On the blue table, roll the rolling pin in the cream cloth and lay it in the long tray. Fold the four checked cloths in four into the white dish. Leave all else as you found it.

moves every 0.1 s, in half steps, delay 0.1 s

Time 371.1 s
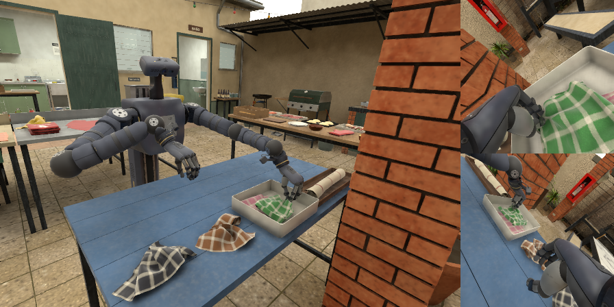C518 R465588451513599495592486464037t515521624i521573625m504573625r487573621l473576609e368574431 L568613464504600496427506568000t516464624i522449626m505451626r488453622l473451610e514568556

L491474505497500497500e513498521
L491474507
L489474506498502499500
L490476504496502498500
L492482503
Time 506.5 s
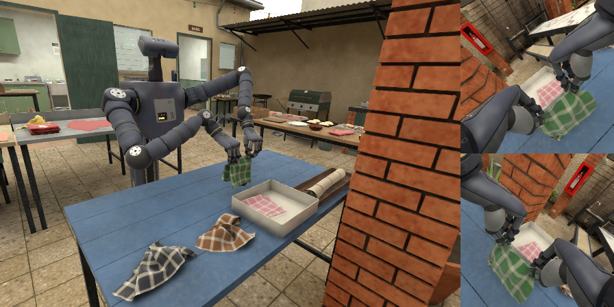C518 R508586489517598507586489450000t516539625i522552626m504553624r488543620l473549609e419575454 L526586506494598483451512586000t515463625i521449626m503449623r487453622l472451610e519497602

Re514520497 Le481506503
Re513518499 Le485510505
Re512514498 Le489512506
Re509512499 L500502500e491512505
Re507510499 Le491510505
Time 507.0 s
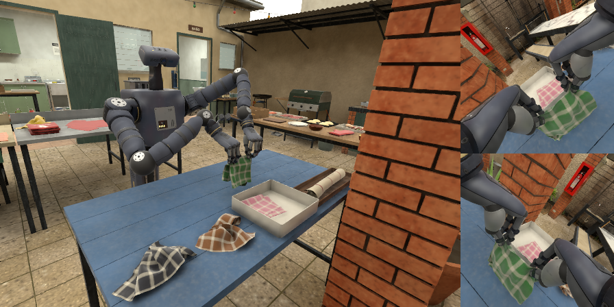C518 R508586489517598507586489450000t516539625i522552626m504553624r488543620l473549609e423580453 L526586506494598483451512586000t515463625i521449626m503449623r487453622l472451610e515499604

Re507510499 Le493510506
R498502499
Re504506500 Le496506505
hold
hold
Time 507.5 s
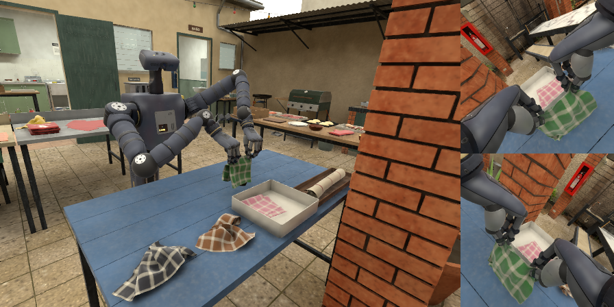C518 R508586489517598507586489450000t516539625i522552626m504553624r488543620l473549609e424582453 L526586506494598483451512586000t515463625i521449626m503449623r487453622l472451610e513501605

Re502504501 Le497502501
hold
hold
hold
hold
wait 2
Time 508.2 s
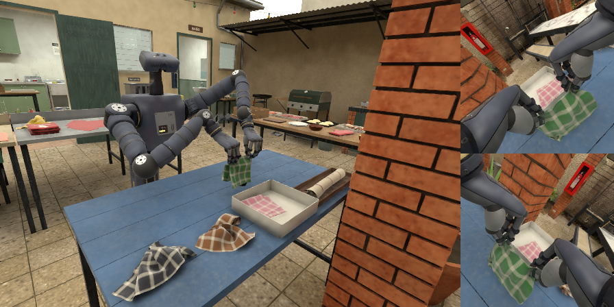C518 R508586489517598507586489450000t516539625i522552626m504553624r488543620l473549609e424582453 L526586506494598483451512586000t515463625i521449626m503449623r487453622l472451610e513501605

hold
R500500500
L498500499e513524514
Le529550530
Le532562533
L501500503498500499500e529564530
Le524562525
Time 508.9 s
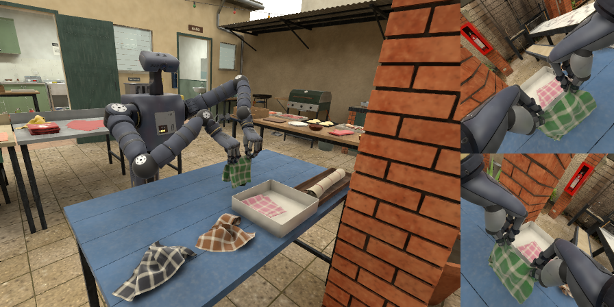C518 R508586489517598507586489450000t516539625i522552626m504553624r488543620l473549609e424582453 L526586506494598483451512586000t515463625i521449626m503449623r487453622l472451610e519514611

Le521562522
Le519564517
Le516562513
Le513560510
Le511558505
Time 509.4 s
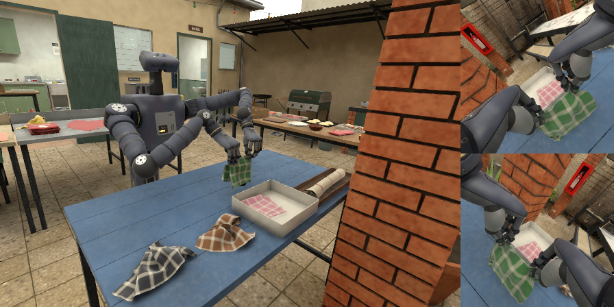C518 R508586489517598507586489450000t516539625i522552626m504553624r488543620l473549609e425582453 L526586506494598483451512586000t515463625i521449626m503449623r487453622l472451610e524531616

Le509558504
Le507558503
Le505556498
Le503554497
Re501504503 Le502556496
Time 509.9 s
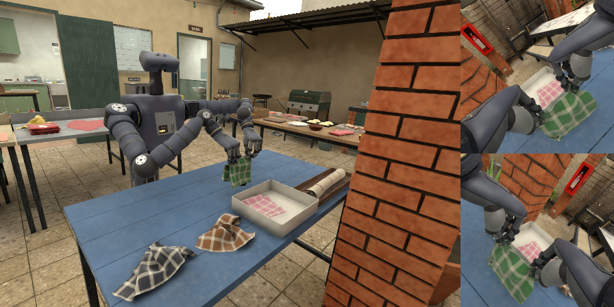C518 R508586489517598507586489450000t516539625i522552626m504553624r488543620l473549609e425582453 L526586506494598483451512586000t515463625i521449626m503449623r487453622l472451610e526546616

Le500554494
L500500500e499548493
Le499528493
hold
hold
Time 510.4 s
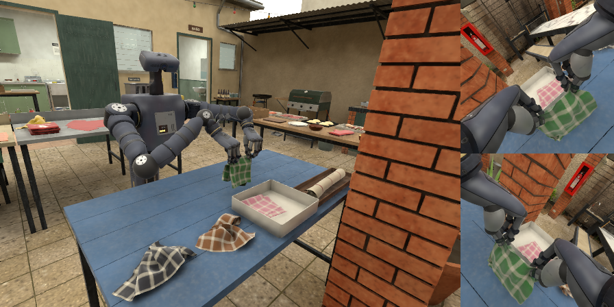C518 R508586489517598507586489450000t516539625i522552626m504553624r488543620l473549609e425583454 L526586506494598483451512586000t515463625i521449626m503449623r487453622l472451610e526556615

hold
R503500497 L503500497
R507500494498500499500 L507502494
R511502489 L511504489
R515504485498500499500 L517504485
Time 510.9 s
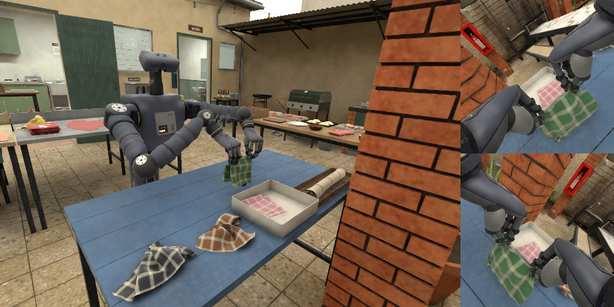C518 R509586488517598506586488450000t516539625i522552626m504553624r488543620l473549609e425582454 L528587505494598483451512586000t515463625i521449626m503449623r487453622l472451610e526556614

R522506479 L522506479499500497500
R528508475499500497500 L528508475
R531510472497500497500 L531510474498500499500
R530510471 L530510471496498498500
R529510473497500497500e502492496 L530510471
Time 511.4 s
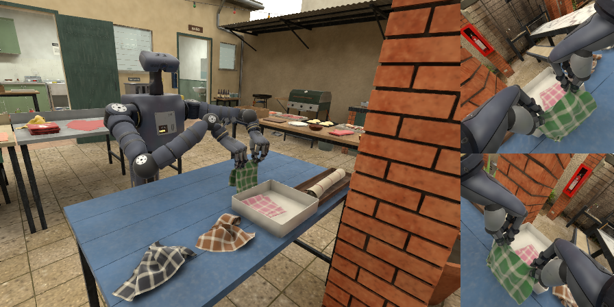C518 R517589481518598504585486450000t516539625i522552626m504553625r488543620l473549609e425582454 L535589498496598481451514586000t515463625i521449626m503449623r487453622l472451610e527558608

R528510475 L529512473497500497500
R527510472496500498500 L527512472
R527512472 L527512472
R527514472499500497500 L529512473497500497500
R527514472499500497500 L527514472
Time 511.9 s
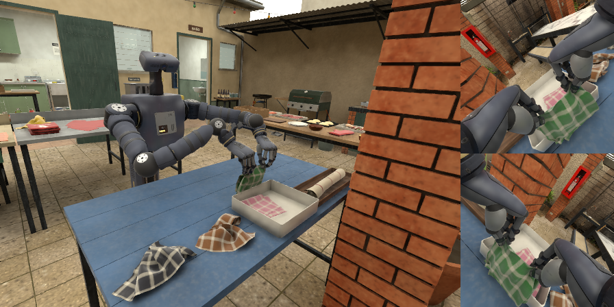C518 R525592473520598502585484450000t516539625i522552626m504553625r488543620l473549609e426581454 L543592490498598479451517586000t515463625i521449626m503449623r487453622l472451610e527560601

R526514474497500497500 L526514474
R526514474 L524516473498500499500
R524518473499500497500 L524518473497498497500
R524518473497500497500 L526518474497498497500
R524520473 L526518474e498500475
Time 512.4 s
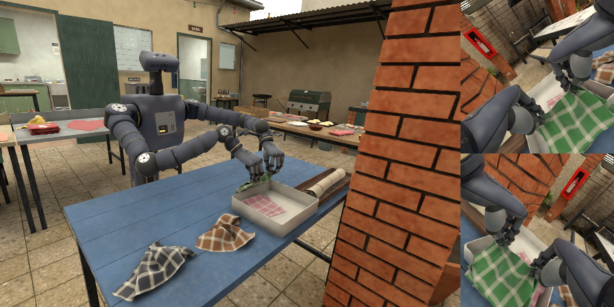C518 R533597465522597500585481451000t516539625i522552626m504553625r488543620l473549609e427581455 L551598482499597478451519585000t515463625i521449626m503449623r487453622l472451610e526563593

R524518473 L526518474496500498500
R524518473497500497500 L525518472497500497500
R526520474 L524522473499500497500
R524522473 L524520475497500497500
R524520475497500497500 L524520475
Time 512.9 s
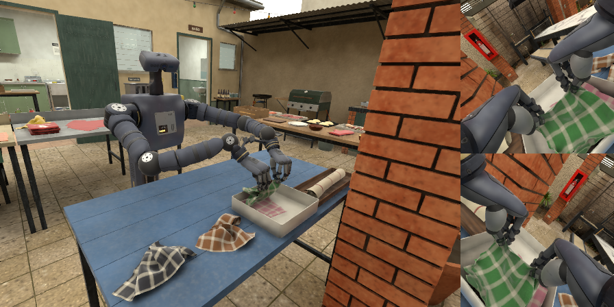C518 R540603457524597499584479451000t516539625i522552626m504553625r488543620l473549609e430580457 L558603474501597475452522585000t515463625i521449626m503449623r487453622l472451610e525564585

R523522477 L524522475
R523524477 L524522475499500497500
R524522475 L524524475
R524524475 L524524475498500499500
R523524477 L523526477
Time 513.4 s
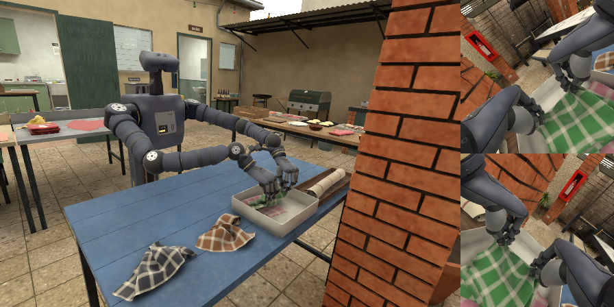C518 R546609451525597498584477451000t516539625i522552626m504553625r488543620l473549609e433580460 L564609468502597475452523585000t515463625i521449626m503449623r487453622l472451610e522567575

R521526476 L523526477
R520528478 L520528478
R517530481 L518528479
R514526487 L515526485
R511522489 L511522489
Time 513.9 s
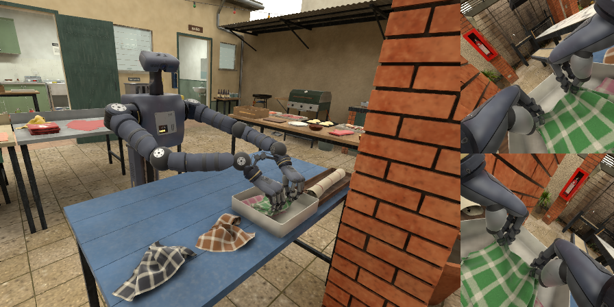C518 R551617445525597498584477451000t516539625i522552626m504553625r488543620l473549609e438578465 L569617462502597475452523585000t515463625i521449626m503449623r487453622l472451610e516569563

R508514492 L507514494
R504508495498500499500 L503508497
L501504498
hold
L500500500
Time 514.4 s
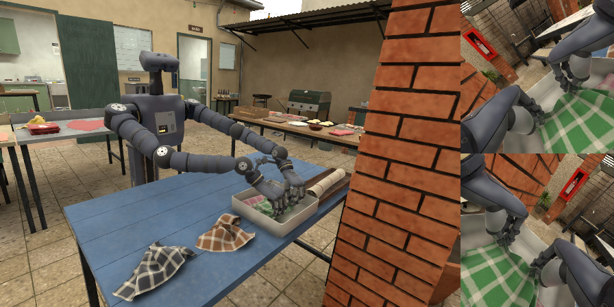C518 R552619444525597497584477451000t516539625i522552626m504553625r488543620l473549609e440577467 L570619461502597474452523585000t515463625i521449626m503449623r487453622l472451610e514570560

R498500499
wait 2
R500508500502500501500 L503506499
R501514498504500502500 L505512498501498503500
R501510498 L503510499
R501504498
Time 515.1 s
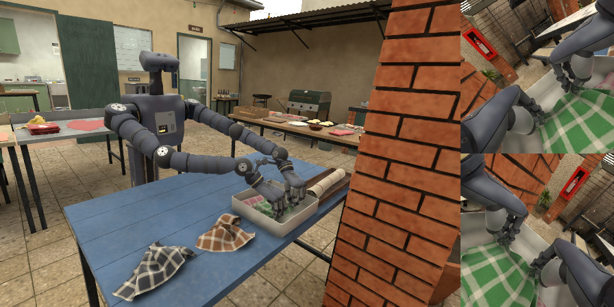C518 R552621444524597499584478451000t516539625i522552626m504553624r488543620l473549609e440577468 L571621461501597475451522584000t515463625i521449626m503449623r487453622l472451610e513570557

hold
hold
hold
Rt503534483i497479491m500495497r500504501l499504500 Lt504467483i498519491m501503498r500496501l499496500
Rt500511495i499500499m500506500r499514502l497513501 Lt502489495i500499499m501491501r499485502l497485501
Rt499487499i499515500m500513500r498523502l499523501 Lt500512500i500484500m501486501r499478501l499479501
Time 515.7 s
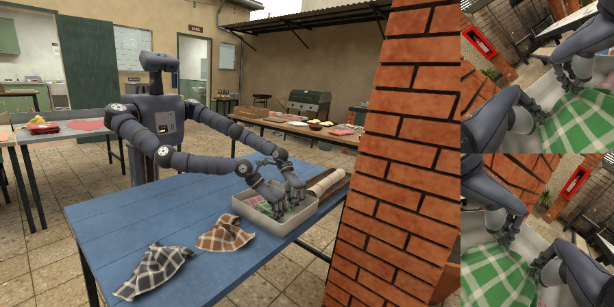C518 R552621444524597499584478451000t516539625i522552626m504554624r488545620l472551609e440577468 L571621461501597475451522584000t515462624i521448626m503448623r487451622l472449610e513570557

Rt499480500i499519500m500518501r499526502l500518500 Lt500519500i500480499m500482501r500480499l501480500
Rt499477501i499519499m500515501r501516500 Lt500521501i500481499m500485501
Rt500489501i500510499m500508501r501509499l502506499 Lt500510500i500491500m500492501r501494499l501494499
Rt500497500i500503499m500502500r500503499 Lt500502500
hold
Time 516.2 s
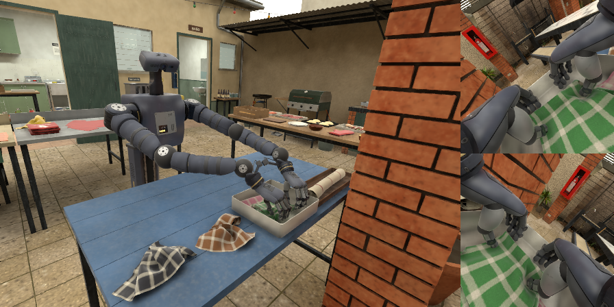C518 R552621444524597499584478451039t515520624i521574625m504574626r488573621l472574610e440577468 L571621461501597475451522584039t515480624i521426625m504427625r487427622l472426610e513570557

Ri500499500
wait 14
R500496500 L500496500
R500490500 L500492500
R501482498 L500484500
R501474498 L502476501503502499500
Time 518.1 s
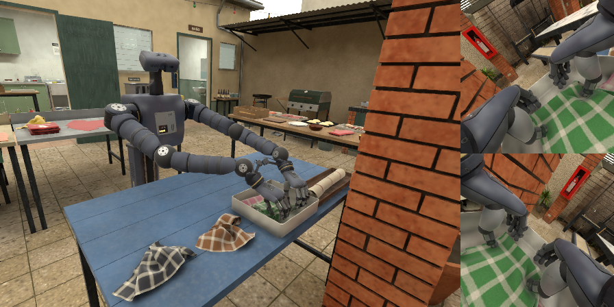C518 R552620444524597499584478451038t515520624i521573625m504573625r487574621l473575609e440577468 L571620461501597475451522584038t515479624i521427626m504427625r487427622l472425610e513569558

R499466497 L504466502
R495460496 L501460503
R493456497501500503500e495480481 L501458507
R491456501 L500458511
R487458501 L498458514501500503500e518478523
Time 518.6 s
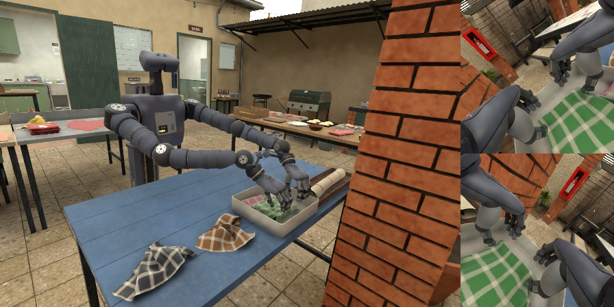C518 R551610443523597499584479451038t515520624i521573625m504573625r487574621l473575609e439573464 L571610462501597476452522585038t515479624i521427626m504427625r487427622l472425610e517565561

R481460503502500501500 L499458517e518476525
R481460503 L497460518
R481464505502500501500 L496464520502500501500
R478466506503500503500 L494466524503500503500
R473468508 L493468527
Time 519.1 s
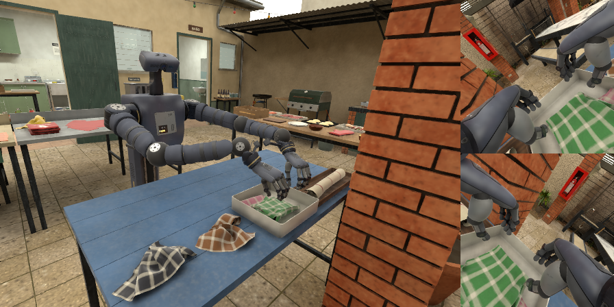C518 R546598444522597501585481450038t515520624i521573625m504573625r487574621l473575609e435571458 L570598468500597478452519585038t515479624i521427626m504427625r487426622l472425610e521560569

R470468509501500503500 L492470529501500503500
R469472511503500503500 L489472530
R472478510 L490476528502502501500
R476484510 L492484523504502502500
R484490506 L494490515
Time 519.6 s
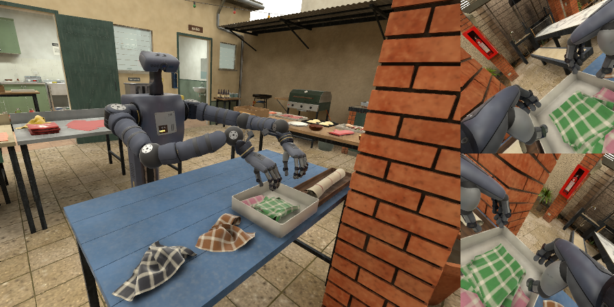C518 R539592447521598502585483450038t515520624i521573625m504573625r487574621l473575609e430572453 L568592475499598479452518586038t515479624i521427626m504427625r487426622l472425610e524558578

R492494503502500501500 L496494509
hold
L500498500
hold
hold
